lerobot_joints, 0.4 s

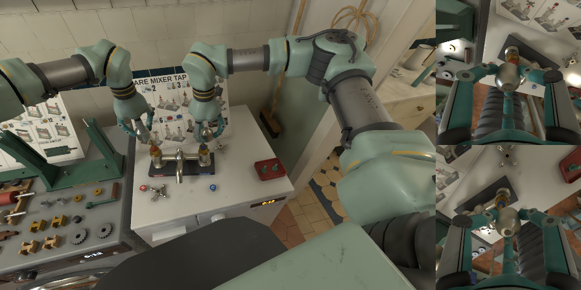R joints 98 34 -101 99 -115 99 24, 509 -157 1046, 0 0 -100, -98 -18 0, 38, tips 0 -28 146, 23 14 146, -22 13 146. L joints 99 9 -106 66 -105 97 -25, 592 38 1052, 0 0 -100, 64 -77 0, 38, tips 0 26 146, 24 -14 146, -23 -13 146. Torso joints 451. Base. Head -22 49. Camera 100 -31 1484, 61 -25 -75, -38 -93 0
{"right_j1.pos": 98.2, "right_j2.pos": 33.5, "right_j3.pos": -100.6, "right_j4.pos": 99.2, "right_j5.pos": -114.7, "right_j6.pos": 99.5, "right_j7.pos": 23.6, "right_grip.pos": 26, "right_thumb_x.pos": 0.0, "right_thumb_y.pos": -28.0, "right_thumb_z.pos": 145.8, "right_index_x.pos": 23.3, "right_index_y.pos": 13.6, "right_index_z.pos": 145.8, "right_middle_x.pos": -22.0, "right_middle_y.pos": 12.7, "right_middle_z.pos": 145.9, "left_j1.pos": 99.4, "left_j2.pos": 9.2, "left_j3.pos": -105.8, "left_j4.pos": 66.1, "left_j5.pos": -105.2, "left_j6.pos": 96.7, "left_j7.pos": -25.0, "left_grip.pos": 26, "left_thumb_x.pos": 0.0, "left_thumb_y.pos": 26.0, "left_thumb_z.pos": 145.8, "left_index_x.pos": 24.2, "left_index_y.pos": -13.8, "left_index_z.pos": 146.0, "left_middle_x.pos": -23.0, "left_middle_y.pos": -13.3, "left_middle_z.pos": 146.2, "t1.pos": 451.0, "forward.pos": 0.0, "left.pos": 0.0, "turn_left.pos": 0.0, "pan.pos": -22.2, "tilt.pos": 48.7}

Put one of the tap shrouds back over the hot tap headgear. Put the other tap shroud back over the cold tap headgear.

{"right_j1.pos": 94.5, "right_j2.pos": 30.8, "right_j3.pos": -101.8, "right_j4.pos": 94.9, "right_j5.pos": -115.9, "right_j6.pos": 95.7, "right_j7.pos": 19.0, "right_grip.pos": 16, "right_thumb_x.pos": 0.0, "right_thumb_y.pos": -13.1, "right_thumb_z.pos": 140.0, "right_index_x.pos": 5.8, "right_index_y.pos": 2.9, "right_index_z.pos": 137.3, "right_middle_x.pos": -4.8, "right_middle_y.pos": 2.2, "right_middle_z.pos": 137.3, "left_j1.pos": 94.7, "left_j2.pos": 7.9, "left_j3.pos": -104.8, "left_j4.pos": 66.6, "left_j5.pos": -108.3, "left_j6.pos": 94.1, "left_j7.pos": -21.3, "left_grip.pos": 16, "left_thumb_x.pos": 0.0, "left_thumb_y.pos": 12.2, "left_thumb_z.pos": 140.0, "left_index_x.pos": 5.2, "left_index_y.pos": -3.7, "left_index_z.pos": 137.1, "left_middle_x.pos": -3.2, "left_middle_y.pos": -3.0, "left_middle_z.pos": 137.2, "t1.pos": 450.8, "forward.pos": -0.1, "left.pos": 0.0, "turn_left.pos": 0.0, "pan.pos": -22.1, "tilt.pos": 48.7}
